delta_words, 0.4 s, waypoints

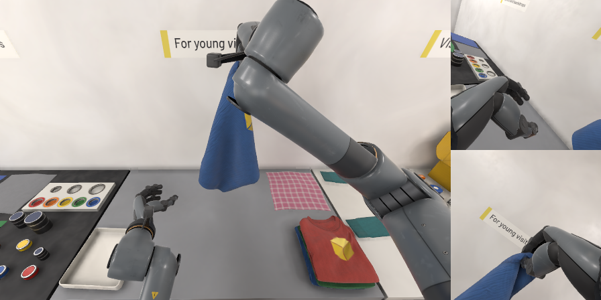R 42 83 473, -6 71 70, -3 -70 71, 0, tips 17 44 121, 24 57 124, 6 56 124, -13 52 121. L -190 445 389, 47 35 81, 87 0 -50, 49, tips 17 -14 124, 26 -79 125, 6 -80 125, -16 -80 121. Base. Head 0 35. Camera 1466, 0 57 82, 100 0 0

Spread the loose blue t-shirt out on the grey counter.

R left 1 open 1t505526486i498481492m500492497r500500500 L left 1 open 1t500500500i500501500m500501500r500501500 B500500500 E500500
